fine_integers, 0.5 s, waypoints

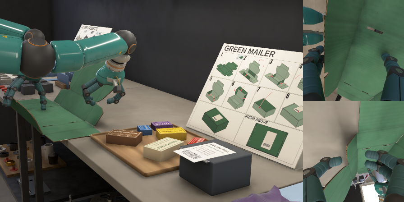R 606 -137 78, -10 50 -86, -99 4 14, 45, tips 0 -32 130, 12 30 131, -12 30 131. L 446 128 38, -24 -17 -96, 94 22 -27, 126, tips 0 73 145, 12 -72 146, -12 -72 147. Base. Camera 46 -1297 385, 53 81 -23, 84 -55 1
60644,-13719,7766,-18942,20477,6567,4474,0,-3153,12974,1151,3018,13078,-1152,3044,13052,44566,12772,3803,-18652,-23822,4295,12610,0,7316,14497,1151,-7235,14647,-1152,-7193,14684,0,0,0

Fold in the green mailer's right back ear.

60690,-13733,7646,-18937,20487,6580,4478,0,-3097,12918,1152,3040,13086,-1152,3038,13068,44093,12704,2518,-18624,-23750,4372,12610,0,7231,14600,1152,-7245,14629,-1151,-7148,14689,-1,-1,-2
